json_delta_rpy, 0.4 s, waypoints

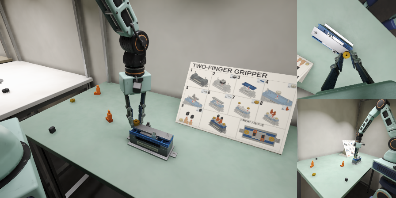R 425 49 110, 0 1 -100, -95 31 0, 26. Base. Camera 123 -346 460, 60 65 -47, 74 -67 1

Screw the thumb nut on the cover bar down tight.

{"arm": {"position": {"x": 0.0, "y": -1.0, "z": -1.0}, "rotation": {"roll": -0.1, "pitch": 0.0, "yaw": -19.4}, "grip": 0.11}}
